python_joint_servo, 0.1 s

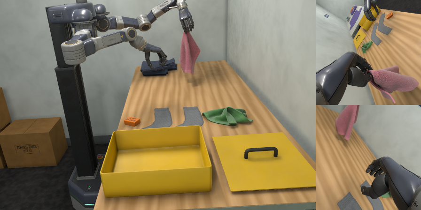R joints 84 83 -89 124 74 -49 14, 433 -216 251, 15 8 -98, 86 48 17, 41, tips 14 19 124, 21 75 125, 4 75 125, -13 76 122, -28 77 110. L joints 24 87 -43 43 87 -99 -81, 634 174 360, 25 -3 -97, 10 100 0, 0, tips 17 -45 122, 22 -58 125, 4 -56 123, -13 -54 121, -28 -55 109. Torso joints 626. Base. Camera 484 -1746 639, -4 93 -38, 100 1 -8
right.servo_j([1.464, 1.446, -1.552, 2.168, 1.293, -0.851, 0.246])
right.gripper.move(0.041)
right.move_thumb(0.014, 0.019, 0.124)
right.move_index(0.021, 0.075, 0.125)
right.move_middle(0.004, 0.075, 0.125)
right.move_ring(-0.013, 0.076, 0.122)
right.move_little(-0.028, 0.077, 0.110)
left.servo_j([0.417, 1.516, -0.751, 0.758, 1.520, -1.723, -1.405])
left.gripper.move(0.000)
left.move_thumb(0.017, -0.045, 0.122)
left.move_index(0.022, -0.058, 0.125)
left.move_middle(0.004, -0.056, 0.123)
left.move_ring(-0.013, -0.054, 0.121)
left.move_little(-0.028, -0.055, 0.109)
torso.move(0.626)
base.move(0.000, 0.000, 0.000)

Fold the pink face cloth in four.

right.move_thumb(0.015, 0.019, 0.124)
right.move_ring(-0.012, 0.076, 0.122)
left.servo_j([0.418, 1.515, -0.751, 0.762, 1.517, -1.721, -1.406])
left.move_thumb(0.017, -0.056, 0.117)
left.move_index(0.021, -0.047, 0.121)
